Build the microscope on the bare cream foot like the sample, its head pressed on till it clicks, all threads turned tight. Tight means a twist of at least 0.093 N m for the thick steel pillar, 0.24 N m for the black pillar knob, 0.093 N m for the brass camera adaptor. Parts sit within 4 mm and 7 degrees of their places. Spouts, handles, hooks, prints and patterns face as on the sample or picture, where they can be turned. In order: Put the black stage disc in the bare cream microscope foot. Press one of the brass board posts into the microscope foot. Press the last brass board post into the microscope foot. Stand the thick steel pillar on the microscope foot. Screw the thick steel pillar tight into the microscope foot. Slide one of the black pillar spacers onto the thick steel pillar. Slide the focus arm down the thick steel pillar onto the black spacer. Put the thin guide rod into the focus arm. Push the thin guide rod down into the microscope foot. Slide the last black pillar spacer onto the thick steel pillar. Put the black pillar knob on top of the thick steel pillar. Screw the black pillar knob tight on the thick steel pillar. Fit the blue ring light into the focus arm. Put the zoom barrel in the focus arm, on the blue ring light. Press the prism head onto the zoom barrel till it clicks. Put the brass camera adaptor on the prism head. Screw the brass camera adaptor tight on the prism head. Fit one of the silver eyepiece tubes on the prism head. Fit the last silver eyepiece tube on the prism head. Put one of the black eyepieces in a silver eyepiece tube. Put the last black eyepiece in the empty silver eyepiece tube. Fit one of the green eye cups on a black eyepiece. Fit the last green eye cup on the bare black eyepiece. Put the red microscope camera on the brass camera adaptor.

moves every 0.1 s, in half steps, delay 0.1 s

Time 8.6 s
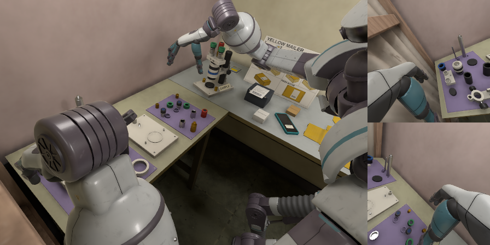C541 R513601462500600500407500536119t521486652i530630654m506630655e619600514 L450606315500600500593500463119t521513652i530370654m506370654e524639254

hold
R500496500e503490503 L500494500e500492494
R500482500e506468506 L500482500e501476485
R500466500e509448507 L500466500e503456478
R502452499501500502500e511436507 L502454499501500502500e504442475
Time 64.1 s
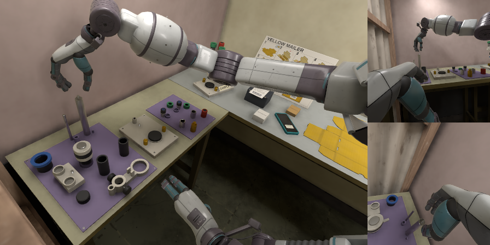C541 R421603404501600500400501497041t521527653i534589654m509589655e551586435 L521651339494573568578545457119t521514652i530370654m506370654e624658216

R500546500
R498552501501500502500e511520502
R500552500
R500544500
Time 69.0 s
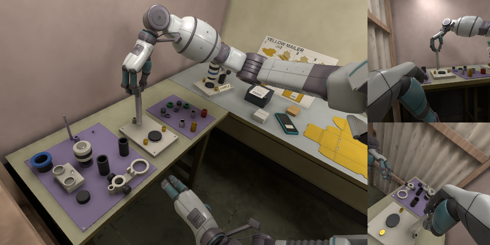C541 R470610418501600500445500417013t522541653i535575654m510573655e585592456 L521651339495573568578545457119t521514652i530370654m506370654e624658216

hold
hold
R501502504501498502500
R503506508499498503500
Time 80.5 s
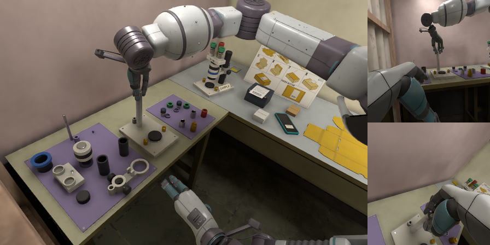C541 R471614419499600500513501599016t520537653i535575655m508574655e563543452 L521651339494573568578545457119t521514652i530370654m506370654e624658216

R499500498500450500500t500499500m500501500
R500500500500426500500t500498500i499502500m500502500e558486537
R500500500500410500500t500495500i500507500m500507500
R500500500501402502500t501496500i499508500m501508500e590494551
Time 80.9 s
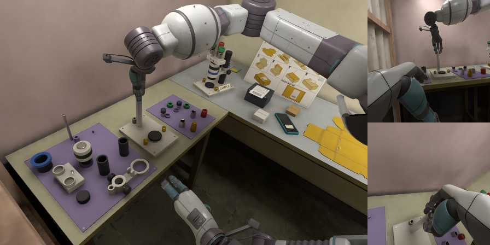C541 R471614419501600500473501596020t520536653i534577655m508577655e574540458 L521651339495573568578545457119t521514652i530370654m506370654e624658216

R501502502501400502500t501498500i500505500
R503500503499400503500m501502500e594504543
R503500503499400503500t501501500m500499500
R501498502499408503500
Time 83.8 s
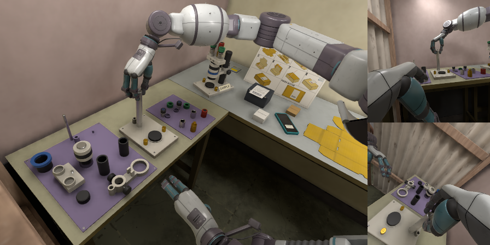C541 R471614419500600499442499418018t521538654i534577655m509577655e592554467 L521651339494573568578545457119t521514652i530370654m506370654e624658216

R500500500500502500500i499499500m500494500
Rt500505499i499497499m500498499
Rt501513497i499496498m500497498
R501500502500502500500t502519495i499493498m500495497
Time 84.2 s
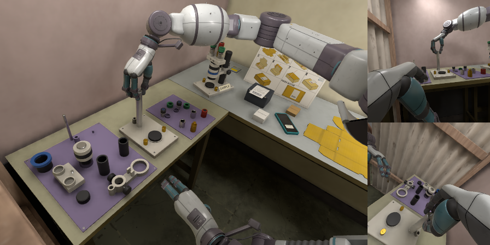C541 R471614419500600499441500419016t521538654i534576655m509575655e593554467 L521651338494573568578545457119t521514652i530370654m506370654e624658216

R500500500500506500500t502515496
R500500500500524500500t501515496i499492498m499493497
R500500500500546500500
R502500499498560501500e534472511
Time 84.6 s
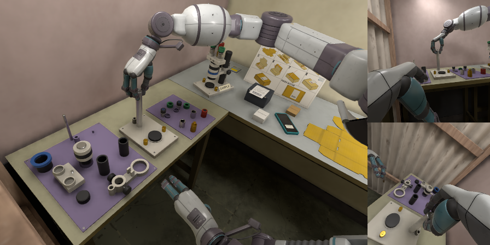C541 R471614419500600500424500435014t521540653i535575655m509574654e596553468 L521651339495573568578545457119t521514652i530370654m506370654e624658216

R500500500498564501500t502517495i498491497
R500500500498566501500
R499500498500566500500e519494506
R499500498500566500500e510518503
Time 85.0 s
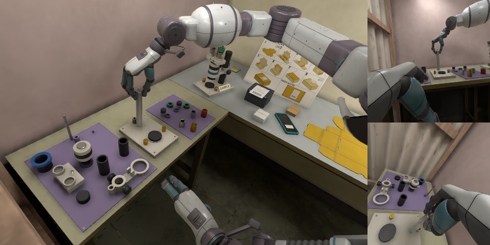C541 R472614419500600499404500471014t521540653i534575655m509574654e601548470 L521651339494573568578545457119t521514652i530370654m506370654e624658216

R500500500500566500500
R500500500500572500500
R497500499500578500500
R497500499500584500500
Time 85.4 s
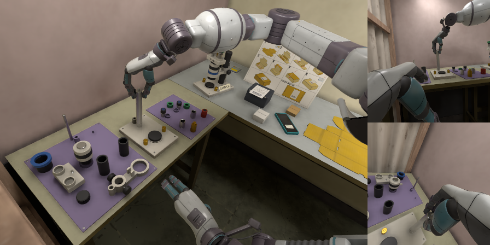C541 R472614419500600499402501522014t521540653i534575655m509574654e599551469 L521651339494573568578545457119t521514652i530370654m506370654e624658216

R497500499500592500500e434500476
R497500499500598500500
R497500499501600497500e408500460
R497500499501600497500
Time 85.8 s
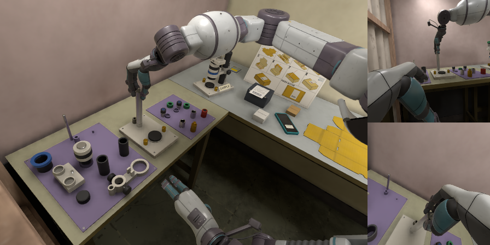C541 R472614419499600498438501579014t520540653i534575655m508574654e585552464 L521651339494573568578545457119t521514652i530370654m506370654e624658216

R497500499501600496500e404502449
R497500499501594496500e409476447
R497500499501584496500e418446446
R497498499501562497500t505517495e444448460
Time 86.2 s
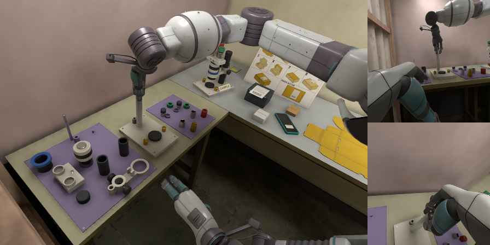C541 R471614419499600499500501600014t520540653i534575655m508574654e567548455 L521651339494573568578545457119t521514652i530370654m506370654e624658216

R498498501501530497500
hold
hold
hold
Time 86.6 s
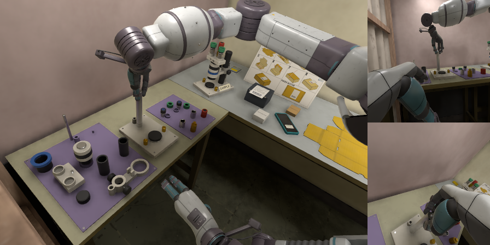C541 R471614419499600500513500599014t520540653i534575655m508574654e563545452 L521651339494573568578545457119t521514652i530370654m506370654e624658216

R498500501499500498500t502509498i499496499m500497499e497488497
Rt499500500i500499500m500499500e499480498
Rt500499500i500501500m500501500
R497500499499494498500
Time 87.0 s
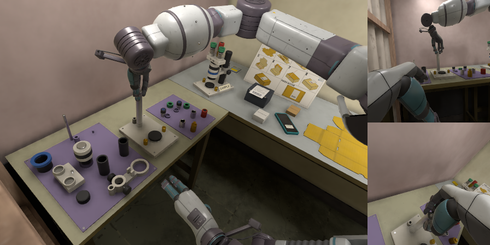C541 R471614419499600500514500599017t520537654i534575655m508574655e563542452 L521651338494573568578545457119t521514652i530370654m506370654e624658216

R499500498499474498500t501500500i500501500m500502500
R500500500499452498500t501500500i500502500
R501500502500426500500t501496500i500505500m500505500e558486537
R500500500500408500500t501494499i500506499m500508499
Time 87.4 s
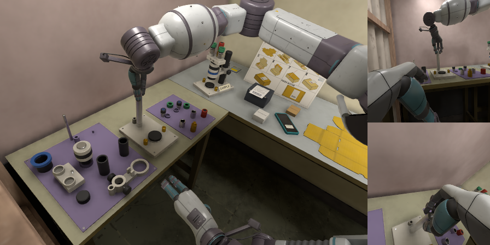C541 R471614419500600500481500598020t521536654i534578655m508577655e570541456 L521651338495573568578545457119t521514652i530370654m506370654e624658216

R503500501499400503500i500505500e595492554
R504502501499400503500t501498499m501503500
R503500501499400503500t500501500e594502543
R503500501498400501500
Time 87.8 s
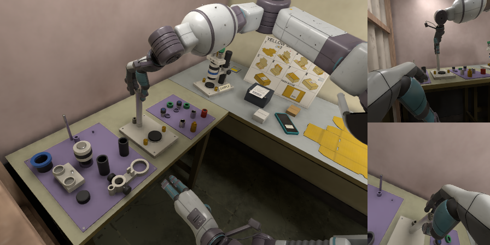C541 R471614419501600500416500555030t521532653i534583655m509583654e588540465 L521651339495573568578545457119t521514652i530370654m506370654e624657216

R501500502498408501500m500499500
R501502502499418503500t500501500e556506521
R499500503499424503500
R499498503498430501500
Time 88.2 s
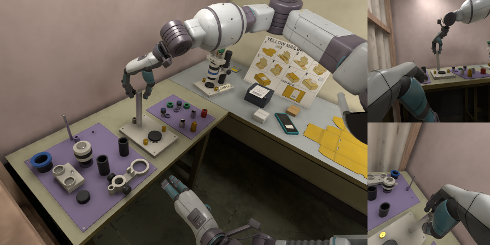C541 R471615419500600501400500505029t521533653i534583655m509582654e599541469 L521651339495573568578545457119t521514652i530370654m506370654e624658216

R499498503496436501500
R500500500496438501500
R500502500498438501500
R498500501499438498500e484544497
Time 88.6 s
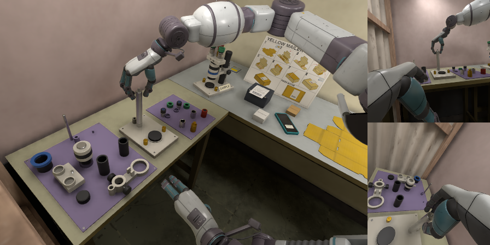C541 R472614419499600500408499460029t521533653i534583655m509582654e600544469 L521651339494573568578545457119t521514652i530370654m506370654e624658216

R498500501499436498500
R500502500497432499500
R498500501498434501500
R499500498499456498500
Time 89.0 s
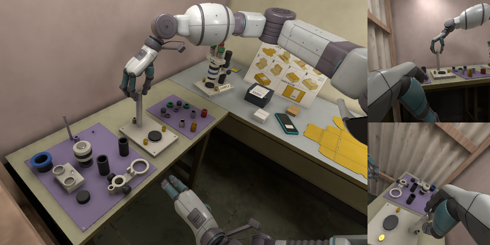C541 R471614419499600500437499422029t521533653i534583655m509582654e594552468 L521651339494573568578545457119t521514652i530370654m506370654e624658216

hold
R499498498499498498500
R500500500
Rt500501500i499497500m500499500
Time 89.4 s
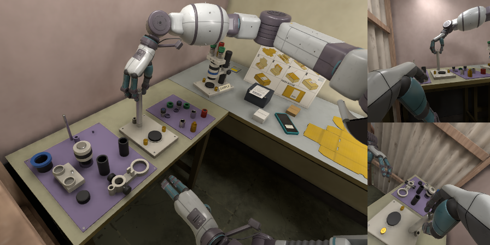C541 R471614419500600499443499418028t521533653i534583655m509582654e592553467 L521651339494573568578545457119t521514652i530370654m506370654e624658216

Rt500505500i499494500m500495500
R500500500500502500500i500494500
Rt500504500i500494500m500495500
Rt500501500i500494500m500495500
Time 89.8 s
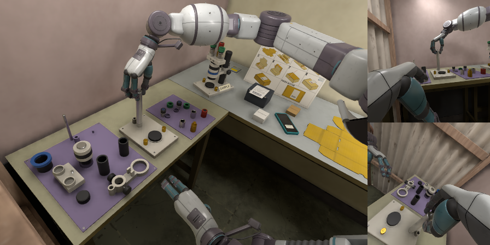C541 R471614419500600499442499418019t521537653i534577655m509578654e592553467 L521651339494573568578545457119t521514652i530370654m506370654e624658216

Rt500499500i500498499m500495500
R500500500500502500500i500499499m500495500
Rt501504499i499496499m500499499
R501500502500502500500t501511498i499493499m500498499
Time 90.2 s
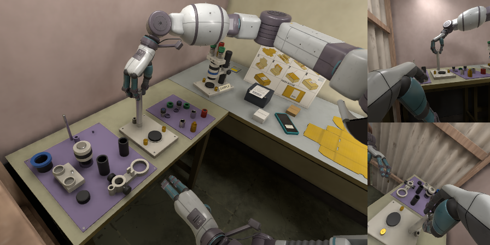C541 R471614419500600499441499419018t521536653i534575655m509574655e592553467 L521651338494573568578545457119t521514652i530370654m506370654e624658216

Rt501513497i499492498m500497498
R500500500500506500500
R500500500500524500500i499492498m499495498
R500500500500546500500
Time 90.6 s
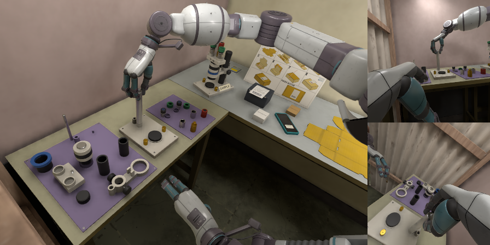C541 R471614419500600499435499424015t521538653i534574655m509574654e594553468 L521651339495573568578545457119t521514652i530370654m506370654e624658216

R501500502500558500500t502511497
R500500500500564500500t503513497e531472510
R500500500498566501500t503514496i498491497m500495498
R500500500498566501500t503516496m500494498
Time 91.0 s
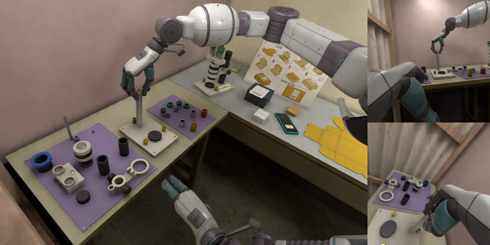C541 R471614419500600499409500459014t520539653i535574655m508573654e600548469 L521651338494573568578545457119t521514652i530370654m506370654e624658216

R500500500500564500500
R500500500500564500500
R499500498500568500500
R499500498500574500500
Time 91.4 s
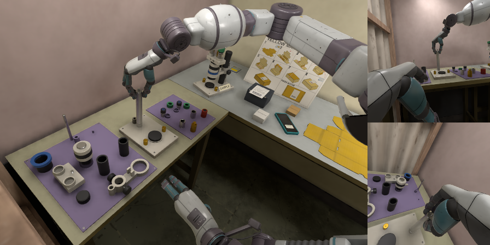C541 R472614419500600499401500512014t520539653i535573655m509573654e600546469 L521651339494573568578545457119t521514652i530370654m506370654e624658216

R499500498500580500500
R499500498500590500500e442500480
R497500499499596498500
R497500499501600497500e408496460
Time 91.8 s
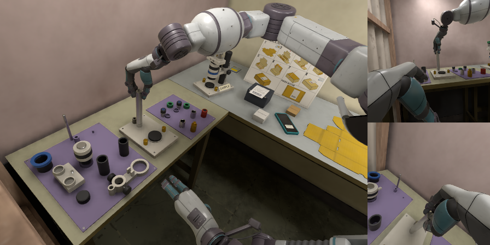C541 R472614419499600498423501563014t520539653i535573655m509573654e590547466 L521651339494573568578545457119t521514652i530370654m506370654e624658216

R497500499501600497500
R497500497501600497500e401502448
R497500497501596496500t505516495e407494446
R497500497501586496500e414466443
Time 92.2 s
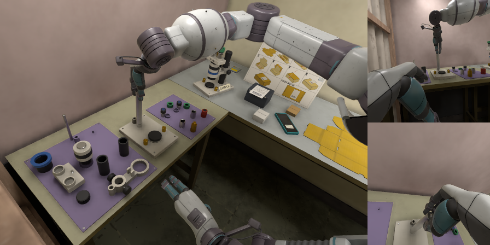C541 R471614419498600499483501598014t520538653i535573655m509573654e571547457 L521651339494573568578545457119t521514652i530370654m506370654e624658216

R497500497501568496500e437452454
R497500499501536497500
hold
R497498499499502498500
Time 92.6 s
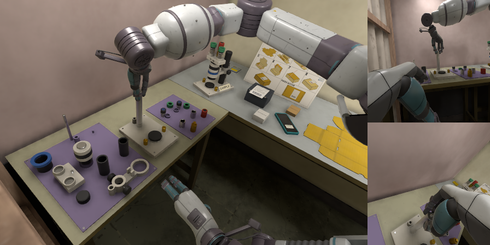C541 R471614419499600500513500599014t520539653i535573655m509573654e563541452 L521651338494573568578545457119t521514652i530370654m506370654e624658216

R497500499
hold
Rt504510497i498495498m500497498
R498500501t501502500i500499500m500499500e499486498
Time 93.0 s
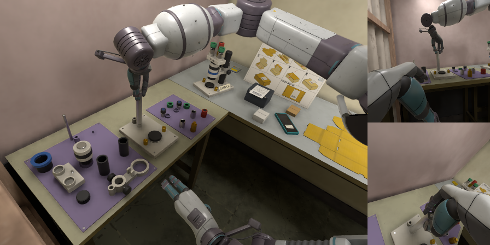C541 R471614419499600500514500599014t520538653i534573655m509573654e563541452 L521651339494573568578545457119t521514652i530370654m506370654e624658216

R498500501497498499500t500499500i500501500m500501500e499476496
Re499476496
R499500498499488498500t501500500i500501500m500502500
R499500498499468498500i500501500e522482514
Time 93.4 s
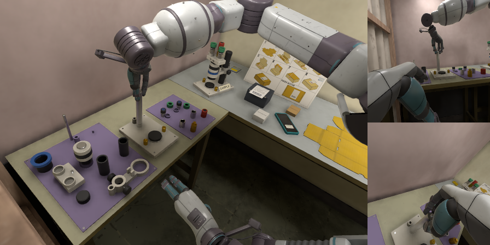C541 R471614419500600500508500600018t520536653i535575655m508575654e563537452 L521651338494573568578545457119t521514652i530370654m506370654e624658216

R500500500500444500500t500496500i500505500m500505500
R500500500500420500500t501494500i500509500m500508500
R503500501500406500500t501495500i499507500m500509500
R503500501500400500500t501499500m500504500
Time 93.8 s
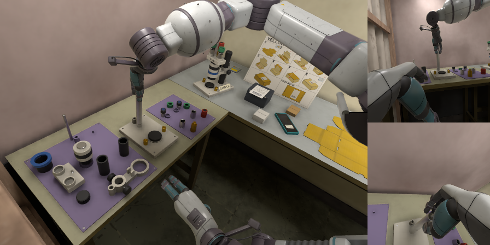C541 R471614419501600500460500592030t520531653i534582655m509582654e575536458 L521651338495573568578545457119t521514652i530370654m506370654e624658216

R503500501499398503500t501502500e596510549
R503500501499398503500
R503500501499402503500e585510536
R503502501498412501500
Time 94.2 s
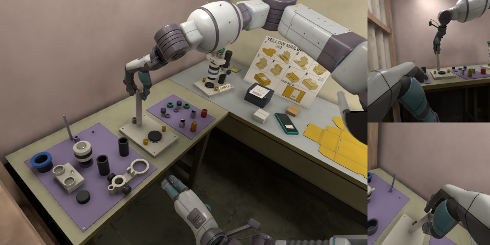C541 R472614419501600501409500542029t521533653i534582655m509583654e593537467 L521651339495573568578545457119t521514652i530370654m506370654e624658216

R499500503496420501500
R499500503496426501500e536504513
R499502503499434503500
R499498503499438503500
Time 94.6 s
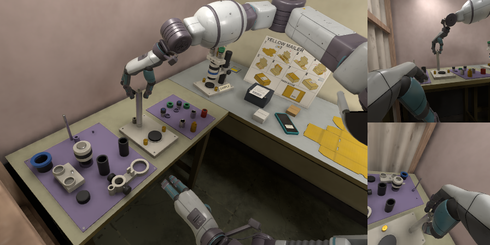C541 R471614419500600501401500489029t521533653i534582655m509583654e600538469 L521651339494573568578545457119t521514652i530370654m506370654e624658216

R501502502497440499500
R499500503497440499500
R498500501498440501500e482552498
R497502499498438501500
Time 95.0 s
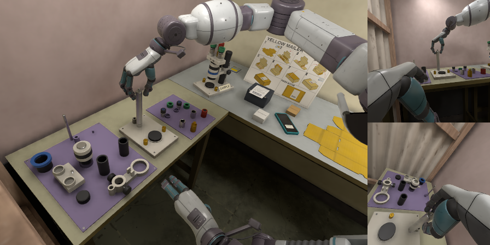C541 R471614419499600500414500448029t521533653i534582655m509583654e599544469 L521651339494573568578545457119t521514652i530370654m506370654e624658216

R500504500499434498500
R500500500499436498500
R499500498499458498500
hold
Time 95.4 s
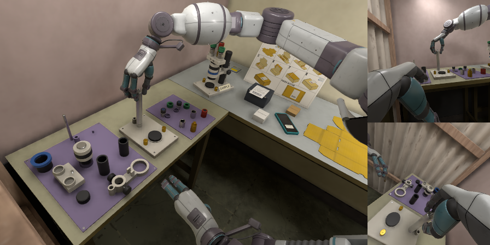C541 R471615419499600500443499418029t521533653i534582655m509583654e593551467 L521651339494573568578545457119t521514652i530370654m506370654e624658216

hold
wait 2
Rt500501500i500498499
Rt500504500i500494499m501497500
R500500500500502500500t500505500i500494500m501496500
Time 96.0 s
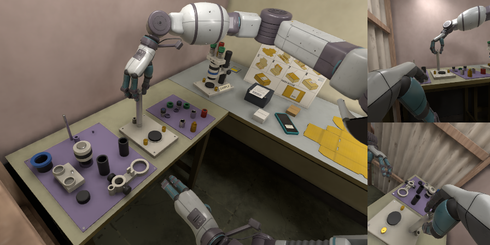C541 R471614419500600499443500418026t521534653i534580654m509582654e592551467 L521651339494573568578545457119t521514652i530370654m506370654e624658216

Rt500505500m500496500
Rt500505500i500495500m500495500
R500500500500502500500t500505500i500500499m500495500
Rt500499499m500495500
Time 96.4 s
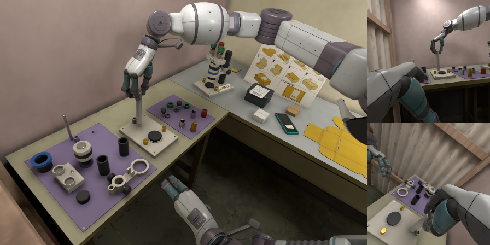C541 R471614419500600499442500418018t521538654i534577655m509577654e592551467 L521651339494573568578545457119t521514652i530370654m506370654e624658216

Rt500499499m500495500
Rt501507498i499495499m500498499
R500500500500502500500t501513497i499493499m500497498
R501500502500506500500t501510498i499495499m500499498
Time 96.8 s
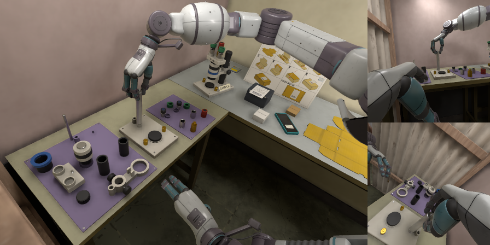C541 R471614419500600500442500419016t521539653i534576654m509575655e592551467 L521651338494573568578545457119t521514652i530370654m506370654e624658216

R501500502500524500500t501510498i499495499m499497498
R500500500500546500500t501511497i499494498m499496498
R500500500498558501500
R500500500498562501500t502513497i499492498m500495499e536470511
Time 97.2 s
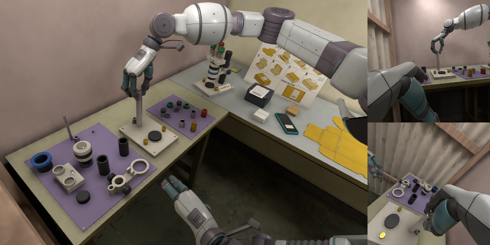C541 R472614419500600500425500434015t521540653i534576654m509575654e598549469 L521651339495573568578545457119t521514652i530370654m506370654e624658216

R500500500498564501500t502515496i499492498m500494498
R500500500500564500500t502516496i499491498
R499500498500564500500e512502504
R497500499500564500500e501524502
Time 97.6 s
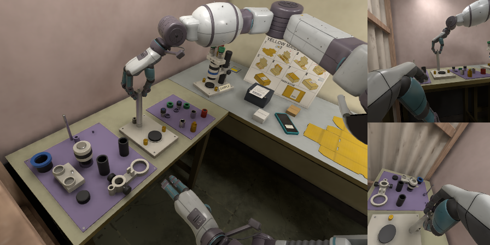C541 R472614419501600499403500474014t521540653i534576655m509575654e601545470 L521651338494573568578545457119t521514652i530370654m506370654e624658216

R498500501500568500500
R498500501500574500500
R497500499500580500500
R497500499500588500500e441498478
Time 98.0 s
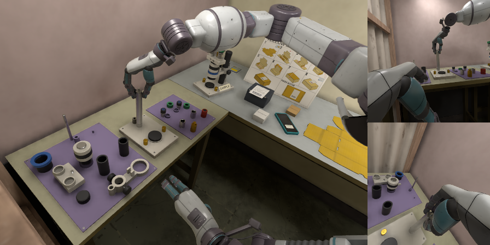C541 R472614419500600498405500532014t520540653i535575655m509574654e597548469 L521651339494573568578545457119t521514652i530370654m506370654e624658216

R498500501502596499500
R497500499501600497500e408496460
R497500499501602497500
R496500501501602497500t504516495i498492497m500496498e402502450
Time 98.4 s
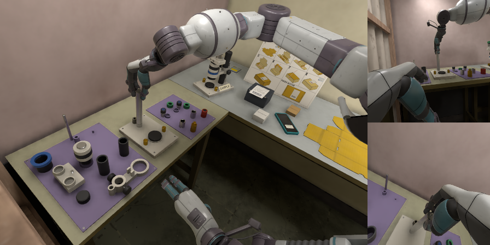C541 R472614419499600498448501586014t520540653i534575655m509574654e581548462 L521651338494573568578545457119t521514652i530370654m506370654e624658216

R496500501501598496500e404496445
R497500499501588496500e415470445
R497500499501570496500e435452453
R498500501501538497500
